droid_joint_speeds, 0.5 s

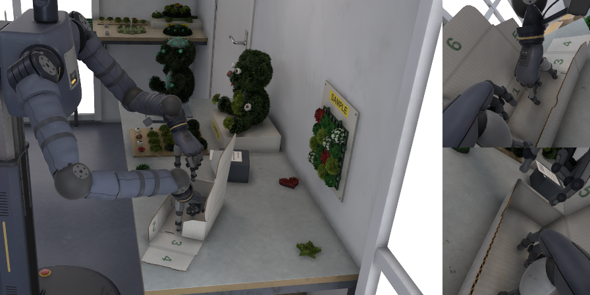R joints 38 47 -63 90 80 -46 -41, 493 -179 16, 0 -1 -100, 39 92 -1, 51, tips 17 2 124, 14 94 125, 6 44 75, -9 40 66, -21 39 60. L joints 35 14 -55 102 31 -70 11, 481 -65 117, 4 -6 -100, -64 76 -7, 42, tips 15 -8 124, 15 -86 125, 6 -44 74, -10 -40 66, -22 -39 60. Torso joints 772. Base. Camera 543 -1702 1038, 2 89 -45, 100 1 7

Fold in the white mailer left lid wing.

[0.00, 0.00, 0.00, 0.00, 0.00, 0.00, 0.00, 0.49, -0.003, 0.003, 0.001, 0.003, -0.014, 0.002, 0.000, 0.000, -0.007, -0.002, 0.000, -0.002, 0.000, 0.000, -0.002, 0.00, -0.01, 0.00, -0.02, 0.00, 0.01, -0.01, 0.57, 0.000, 0.000, 0.000, 0.000, 0.000, 0.000, 0.000, 0.000, 0.000, 0.000, 0.000, 0.000, 0.000, 0.000, 0.000, 0.000, 0.000, 0.000, 0.000]
